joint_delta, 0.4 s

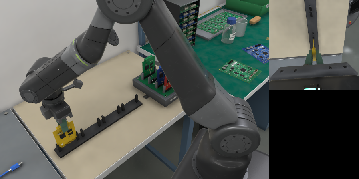R joints -26 42 84 0 54 -49, 550 170 109, 0 0 -100, -97 25 0, 11. Torso joints 504. Camera 13 491 733, 45 -62 -64, -83 -55 -5

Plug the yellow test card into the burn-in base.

R502476490500534498489
